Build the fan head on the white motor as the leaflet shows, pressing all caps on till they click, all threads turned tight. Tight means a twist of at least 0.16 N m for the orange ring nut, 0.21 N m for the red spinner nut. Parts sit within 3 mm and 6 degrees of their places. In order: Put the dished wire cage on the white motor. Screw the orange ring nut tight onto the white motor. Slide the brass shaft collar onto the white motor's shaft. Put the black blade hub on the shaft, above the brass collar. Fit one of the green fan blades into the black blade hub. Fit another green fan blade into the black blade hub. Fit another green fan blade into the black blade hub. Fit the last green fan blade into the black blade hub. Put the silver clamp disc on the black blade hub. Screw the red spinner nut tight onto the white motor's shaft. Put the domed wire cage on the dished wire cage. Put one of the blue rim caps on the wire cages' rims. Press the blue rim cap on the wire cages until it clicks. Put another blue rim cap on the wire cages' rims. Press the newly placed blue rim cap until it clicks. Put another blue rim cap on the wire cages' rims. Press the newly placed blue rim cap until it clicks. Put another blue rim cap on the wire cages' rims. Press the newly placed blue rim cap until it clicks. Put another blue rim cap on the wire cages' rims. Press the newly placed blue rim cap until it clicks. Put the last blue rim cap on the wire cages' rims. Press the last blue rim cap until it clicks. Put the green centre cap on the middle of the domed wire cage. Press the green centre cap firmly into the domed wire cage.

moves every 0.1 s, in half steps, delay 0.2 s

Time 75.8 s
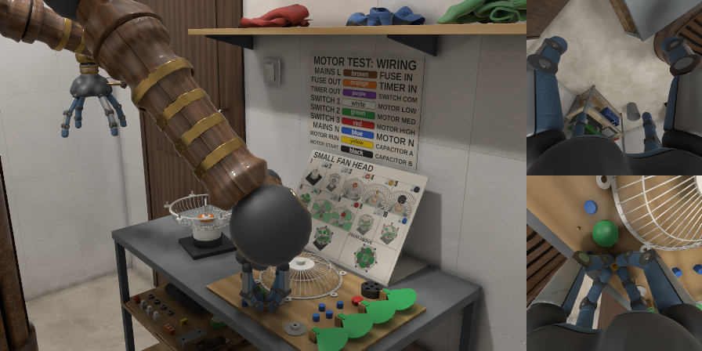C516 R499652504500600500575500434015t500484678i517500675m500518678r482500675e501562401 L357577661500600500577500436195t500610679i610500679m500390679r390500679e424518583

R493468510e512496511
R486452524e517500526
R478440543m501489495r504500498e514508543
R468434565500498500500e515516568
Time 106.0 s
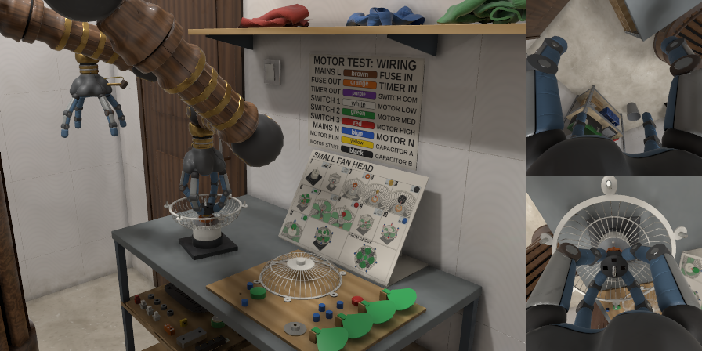C516 R456625594500600500594500466046t500468678i533500678m500533678r466501678e496554497 L357578661500600500577500436195t500610679i610500679m500390679r390500679e424518583

R499498497m500481491r515499494
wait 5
Rt500506497i493500497m500490496r508500497
R501496498t500499500i499500500m500499500r501500500
R501488498i501500500m500501500r499500500
R499478497t500499500i502500500m500502500r498500500
R499466497t500498500i502500500
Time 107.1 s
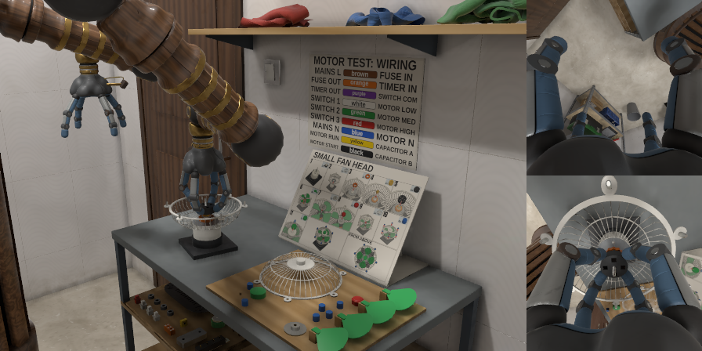C516 R456624594500600500594500466049t500466678i534500679m500534679r465500678e496554497 L357578661500600500577500436195t500610679i610500679m500390679r390500679e424518583

R501460496t500497500i503500500m500502500r498500500
R501464496t500495500i505500500m500504500r495500500
R499474497r496500500
R499486497t500497500m500503500
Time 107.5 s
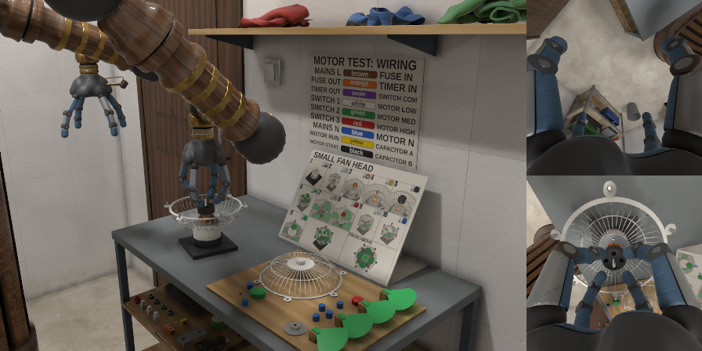C516 R456617594500600501594500466054t500463678i536500679m500536679r463500678e497553498 L357578661500600500577500436195t500610679i610500679m500390679r390500679e424518583

R499494497i502500500m500502500
hold
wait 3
R503498495
hold
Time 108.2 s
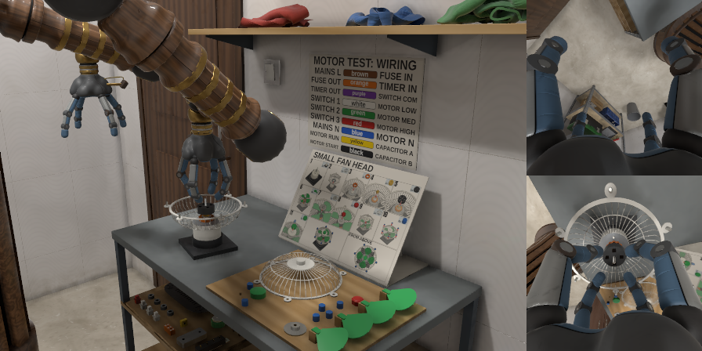C516 R456615594500600500594500466061t500460678i540500679m500540679r460500678e497552498 L357578661500600500577500436195t500610679i610500679m500390679r390500679e424518583

hold
R501500496
hold
Rr499500501
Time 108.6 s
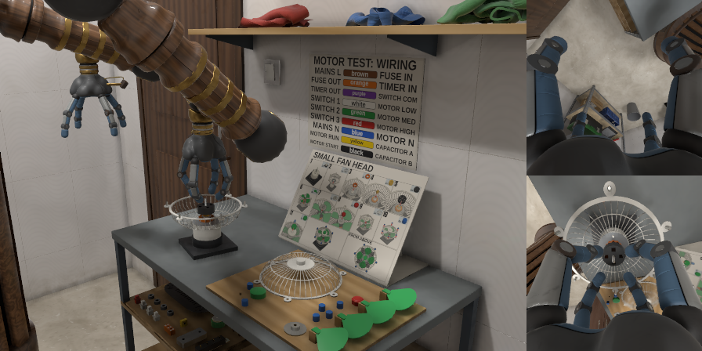C516 R456615594500600500594500466061t500460678i541500679m500540679r460500678e497552498 L357578661500600500577500436195t500610679i610500679m500390679r390500679e424518583

Rt500493503i511500504m500507503r488500504
Rt500473506i534500507m500527506r466500507
Rt500448505i580500494m500551504r420500494
Rt500442498i587500480m500558498r413500480
Rt500460495i568500474m500545494r432500474
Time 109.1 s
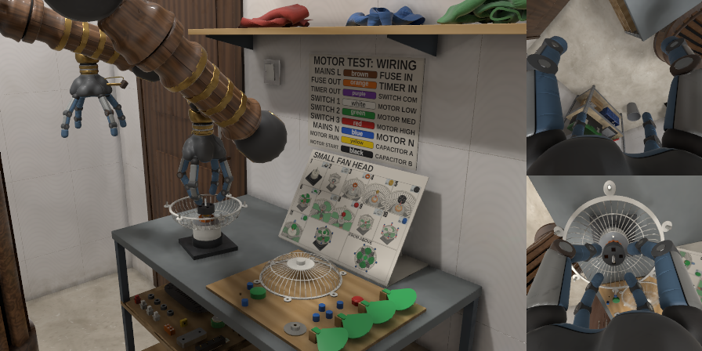C516 R456615594500600500594500466078t500451682i552500683m500548682r448500683e497552498 L357578661500600500577500436195t500610679i610500679m500390679r390500679e424518583

Rt500477494
Rt500490497i515500489m500510497r484500488
Ri508500494
Rr496500497
